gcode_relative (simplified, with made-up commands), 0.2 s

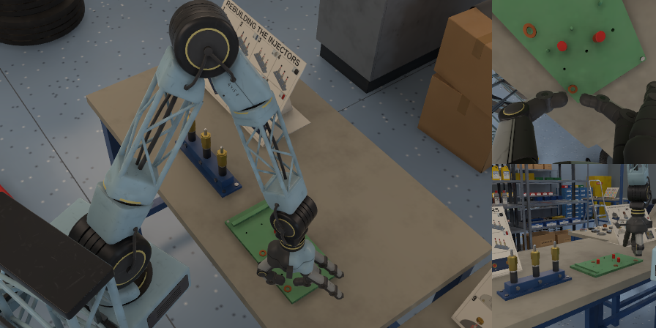R 362 -277 42, 0 -2 -100, 49 -87 2, 19, tips 0 -23 158, 30 125 157, 0 20 160, -30 124 157. Camera -392 -682 1434, 54 39 -74, 58 -81 0

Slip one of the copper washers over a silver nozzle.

G91 G1 X0.2 Y0.6 Z-16.1 A0.3 B-0.3 C0.0 S19.1
